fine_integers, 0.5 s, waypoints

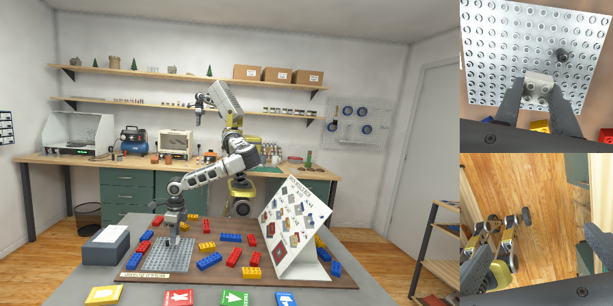R 297 -358 1283, 0 0 -100, 0 -100 0, 110. L 280 543 893, 0 0 -100, -12 -99 0, 30. Base. Camera 135 1286 1379, -6 -98 -18, -100 5 7
29746,-35772,128302,31408,5,9,11000,28016,54333,89340,31340,-1845,36,3036,0,0,0

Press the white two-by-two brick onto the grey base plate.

29727,-35782,128298,31414,-2,13,11000,28968,55189,88373,31455,-243,158,129,-7,-4,0
